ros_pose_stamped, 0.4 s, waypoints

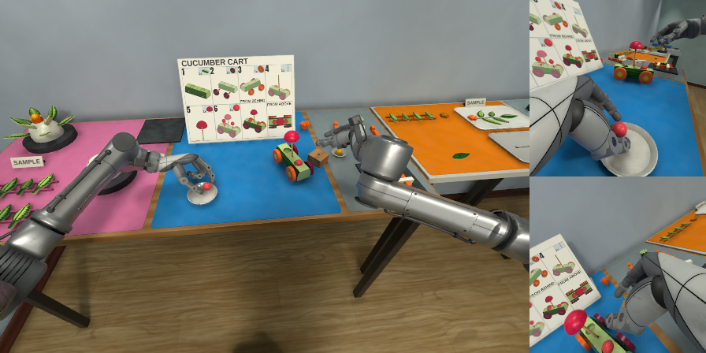R 678 -231 155, 59 59 -54, 70 -71 0, 17, tips 15 27 135, 17 74 136, 7 47 80, -11 44 71. L 651 127 25, -40 -58 -71, -70 70 -17, 17, tips 15 -27 134, 17 -74 136, 7 -47 80, -11 -43 72. Base. Camera 137 -8 556, 71 -7 -70, -9 -100 0
right_pose: {position: {x: 0.6782, y: -0.2314, z: 0.1548}, orientation: {x: -0.812, y: -0.335, z: -0.441, w: 0.183}}
right_gripper: {position: 0.0171}
right_thumb: {thumb_x: 0.0147, thumb_y: 0.0274, thumb_z: 0.1348}
right_index: {index_x: 0.0165, index_y: 0.0745, index_z: 0.1358}
right_middle: {middle_x: 0.0068, middle_y: 0.0469, middle_z: 0.0797}
right_ring: {ring_x: -0.0107, ring_y: 0.0437, ring_z: 0.0713}
left_pose: {position: {x: 0.6513, y: 0.1270, z: 0.0246}, orientation: {x: 0.324, y: -0.867, z: 0.216, w: 0.310}}
left_gripper: {position: 0.0173}
left_thumb: {thumb_x: 0.0147, thumb_y: -0.0270, thumb_z: 0.1343}
left_index: {index_x: 0.0166, index_y: -0.0740, index_z: 0.1356}
left_middle: {middle_x: 0.0069, middle_y: -0.0470, middle_z: 0.0805}
left_ring: {ring_x: -0.0109, ring_y: -0.0434, ring_z: 0.0715}
base: {forward: 0.0000, left: 0.0000, turn_left: 0.000}

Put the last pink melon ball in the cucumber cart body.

right_pose: {position: {x: 0.6783, y: -0.2314, z: 0.1547}, orientation: {x: -0.812, y: -0.335, z: -0.441, w: 0.183}}
right_gripper: {position: 0.0167}
right_thumb: {thumb_x: 0.0143, thumb_y: 0.0273, thumb_z: 0.1348}
right_index: {index_x: 0.0164, index_y: 0.0745, index_z: 0.1357}
right_middle: {middle_x: 0.0066, middle_y: 0.0471, middle_z: 0.0800}
right_ring: {ring_x: -0.0107, ring_y: 0.0437, ring_z: 0.0714}
left_pose: {position: {x: 0.6514, y: 0.1270, z: 0.0245}, orientation: {x: 0.324, y: -0.867, z: 0.217, w: 0.310}}
left_gripper: {position: 0.0000}
left_thumb: {thumb_x: 0.0162, thumb_y: -0.0359, thumb_z: 0.1343}
left_index: {index_x: 0.0166, index_y: -0.0667, index_z: 0.1356}
left_middle: {middle_x: 0.0068, middle_y: -0.0470, middle_z: 0.0806}
left_ring: {ring_x: -0.0109, ring_y: -0.0434, ring_z: 0.0718}
base: {forward: 0.0000, left: -0.0001, turn_left: 0.000}
